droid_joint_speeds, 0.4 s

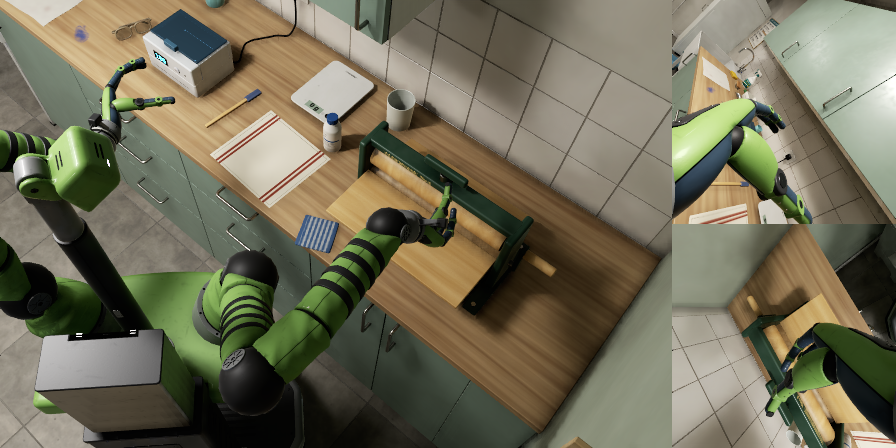R joints 15 -56 -35 137 116 -38 -9, 169 -673 1263, 82 -52 -22, -40 -27 -87, 31, tips 16 7 146, 15 71 144, 7 35 81. L joints -42 7 -5 146 23 -58 60, 503 -34 1315, 55 -83 -3, -83 -55 -2, 118, tips 15 27 141, 23 -110 144, 6 -110 144. Torso joints 542. Camera -551 -370 2412, 51 -4 -86, -7 -100 1

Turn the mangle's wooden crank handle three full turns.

[-0.20, 0.04, -0.52, -0.37, 0.17, -0.17, -0.14, 0.76, 0.000, 0.000, 0.000, 0.000, 0.001, -0.001, 0.000, -0.001, -0.001, 0.00, 0.00, 0.00, 0.00, 0.00, 0.00, 0.00, 0.00, 0.000, 0.000, 0.000, 0.000, 0.000, 0.000, 0.000, 0.000, 0.000, 0.000]
